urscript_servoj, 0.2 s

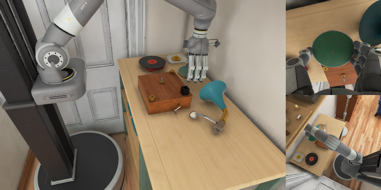R joints -14 40 -28 79 -5 79 64, 689 -50 105, -2 -2 -100, -20 -98 2, 129, tips 0 -77 176, 30 69 178, 0 75 178, -30 69 178. Torso joints 697. Base. Camera 282 -742 550, 17 77 -62, 98 -21 1
servoj([-0.2450, 0.6938, -0.4902, 1.3768, -0.0803, 1.3758, 1.1093])
rq_move(39)
set_thumb([0.000, -0.077, 0.176])
set_index([0.030, 0.069, 0.178])
set_middle([0.000, 0.075, 0.178])
set_ring([-0.030, 0.069, 0.178])
set_torso([0.697])
set_base([0.000, 0.000, 0.0000])

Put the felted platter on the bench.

servoj([-0.2244, 0.7959, -0.4740, 1.2962, -0.0318, 1.3438, 1.1487])
rq_move(64)
set_thumb([0.000, -0.061, 0.178])
set_index([0.030, 0.058, 0.179])
set_middle([0.000, 0.067, 0.180])
set_ring([-0.030, 0.058, 0.179])
set_base([0.000, 0.000, 0.0002])
